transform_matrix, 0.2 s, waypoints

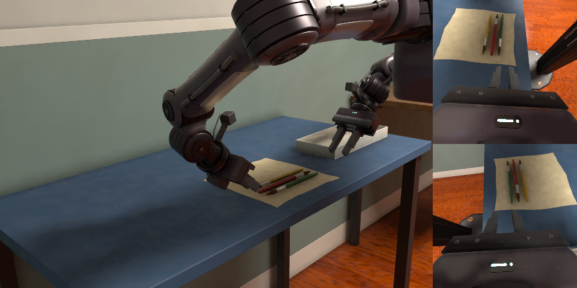R 333 -32 61, 0 76 -65, 100 0 0, 30. L 335 309 60, 0 -77 -64, -100 0 0, 15. Base. Camera -324 1004 434, 71 -65 -28, -68 -73 -3
right matrix: -0.002 1.000 0.004 0.333 0.645 -0.002 0.764 -0.032 0.764 0.004 -0.645 0.061; gripper: 0.030
left matrix: -0.006 -1.000 0.000 0.335 -0.641 0.004 -0.768 0.309 0.768 -0.005 -0.641 0.060; gripper: 0.015
base: 0.000 0.000 0.000

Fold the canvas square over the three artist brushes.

right matrix: -0.002 1.000 0.004 0.332 0.646 -0.001 0.764 -0.026 0.764 0.004 -0.646 0.057; gripper: 0.040
left matrix: -0.007 -1.000 0.000 0.335 -0.641 0.004 -0.767 0.301 0.767 -0.005 -0.641 0.056; gripper: 0.040
